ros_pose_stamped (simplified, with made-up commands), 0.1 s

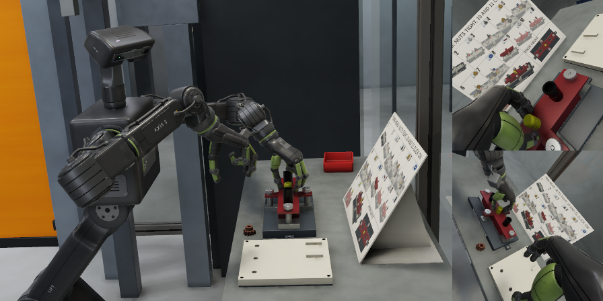R 361 -250 221, 0 0 -100, 86 51 0, 63, tips 15 8 124, 24 86 125, 6 86 126, -10 40 66, -21 39 59. L 488 8 92, 0 1 -100, -94 33 0, 30, tips 15 -24 124, 25 -71 126, 6 -68 125, -10 -41 58, -22 -41 53. Base. Camera 525 -1689 703, -12 95 -28, 99 10 -7
right_pose: {position: {x: 0.3606, y: -0.2497, z: 0.2208}, orientation: {x: 0.496, y: 0.869, z: 0.002, w: 0.001}}
right_gripper: {position: 0.0626}
right_thumb: {thumb_x: 0.0149, thumb_y: 0.0082, thumb_z: 0.1242}
right_index: {index_x: 0.0238, index_y: 0.0856, index_z: 0.1253}
right_middle: {middle_x: 0.0059, middle_y: 0.0858, middle_z: 0.1255}
right_ring: {ring_x: -0.0100, ring_y: 0.0403, ring_z: 0.0658}
right_little: {little_x: -0.0213, little_y: 0.0391, little_z: 0.0594}
left_pose: {position: {x: 0.4877, y: 0.0085, z: 0.0924}, orientation: {x: -0.579, y: 0.815, z: 0.002, w: 0.003}}
left_gripper: {position: 0.0298}
left_thumb: {thumb_x: 0.0152, thumb_y: -0.0243, thumb_z: 0.1243}
left_index: {index_x: 0.0247, index_y: -0.0705, index_z: 0.1259}
left_middle: {middle_x: 0.0056, middle_y: -0.0677, middle_z: 0.1248}
left_ring: {ring_x: -0.0098, ring_y: -0.0414, ring_z: 0.0577}
left_little: {little_x: -0.0221, little_y: -0.0407, little_z: 0.0526}
base: {forward: 0.0000, left: 0.0000, turn_left: 0.000}

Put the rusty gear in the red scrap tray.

right_pose: {position: {x: 0.3604, y: -0.2497, z: 0.2210}, orientation: {x: 0.496, y: 0.869, z: 0.002, w: 0.002}}
right_thumb: {thumb_x: 0.0150, thumb_y: 0.0083, thumb_z: 0.1246}
right_index: {index_x: 0.0237, index_y: 0.0858, index_z: 0.1253}
right_middle: {middle_x: 0.0059, middle_y: 0.0859, middle_z: 0.1255}
right_ring: {ring_x: -0.0100, ring_y: 0.0403, ring_z: 0.0657}
right_little: {little_x: -0.0214, little_y: 0.0395, little_z: 0.0590}
left_pose: {position: {x: 0.4873, y: 0.0084, z: 0.0928}, orientation: {x: -0.579, y: 0.815, z: 0.001, w: 0.003}}
left_gripper: {position: 0.0314}
left_thumb: {thumb_x: 0.0148, thumb_y: -0.0236, thumb_z: 0.1243}
left_index: {index_x: 0.0239, index_y: -0.0701, index_z: 0.1260}
left_middle: {middle_x: 0.0056, middle_y: -0.0692, middle_z: 0.1249}
left_ring: {ring_x: -0.0098, ring_y: -0.0404, ring_z: 0.0637}
left_little: {little_x: -0.0211, little_y: -0.0397, little_z: 0.0576}
base: {forward: -0.0001, left: -0.0001, turn_left: 0.000}
